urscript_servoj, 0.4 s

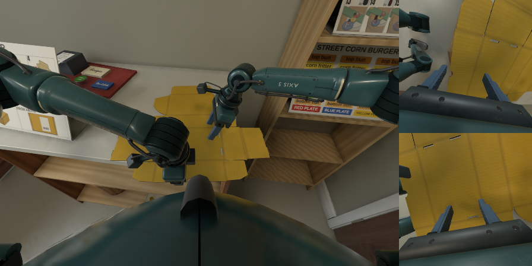R joints 86 29 -100 90 -83 62 -32, 483 -40 45, -1 34 -94, 100 1 0, 60. L joints 92 24 -108 130 -115 81 20, 336 55 51, 28 0 -96, 96 0 28, 84. Torso joints 409. Base. Head 0 50. Camera 106 -1 472, 64 0 -77, 0 -100 0
servoj([1.5021, 0.5005, -1.7373, 1.5754, -1.4444, 1.0773, -0.5621]) # right
rq_move(116) # right
servoj([1.6138, 0.4182, -1.8903, 2.2615, -2.0105, 1.4065, 0.3506]) # left
rq_move(60) # left
set_torso([0.409])
set_base([0.000, 0.000, 0.0000])
set_head([-0.0002, 0.8738])

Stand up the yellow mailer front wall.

servoj([1.5020, 0.5022, -1.7371, 1.5772, -1.4448, 1.0760, -0.5621]) # right
servoj([1.6138, 0.4168, -1.8901, 2.2608, -2.0095, 1.4075, 0.3511]) # left
set_base([-0.001, -0.002, 0.0118])
set_head([-0.0016, 0.8724])
